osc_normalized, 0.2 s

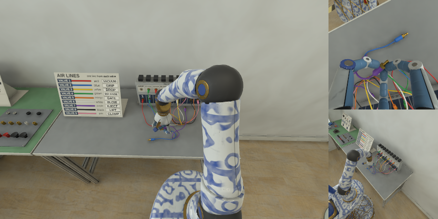R 458 158 937, -1 1 -100, 80 59 0, 10, tips 0 -17 133, 9 8 131, -8 6 130. Base. Head 0 48. Camera 19 151 1594, 67 0 -74, 0 -100 0

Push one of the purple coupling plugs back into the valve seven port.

[0.020, -0.054, 0.062, -0.013, -0.001, -0.457, 1.00, 0.000, 0.000, 0.000, 0.000, 0.000, 0.000, 0.000, 0.000, 0.000, 0.000, 0.000, 0.000, 0.000, 0.000]
